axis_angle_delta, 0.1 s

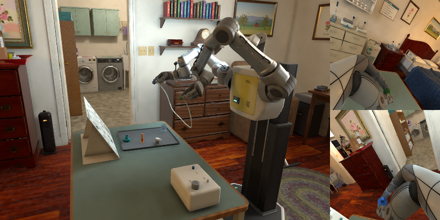R 508 -486 340, 88 7 -47, 9 -100 0, 7, tips 16 33 134, 17 64 135, 7 48 68, -11 46 60. L 508 -28 342, 88 -8 -47, -9 -100 0, 2, tips 16 -37 133, 17 -62 135, 7 -48 68, -11 -47 61. Base. Camera 1033 1071 658, -34 -89 -31, -93 36 2

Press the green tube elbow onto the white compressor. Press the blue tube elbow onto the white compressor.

right position: 0.0 0.2 0.1; rotation: -0.99 0.01 0.13 0.2; gripper: 0.0; thumb: 0.5 3.8 -1.7; index: 0.7 -3.4 -1.8; middle: 0.0 0.0 0.0; ring: 0.0 0.0 0.0
left position: 0.0 0.2 0.0; rotation: -0.99 0.15 -0.08 0.2; gripper: 0.0; thumb: 0.5 -3.6 -1.8; index: 0.7 3.5 -2.0; middle: 0.0 0.0 0.0; ring: 0.0 0.0 0.0
base: -0.1 2.6 0.0
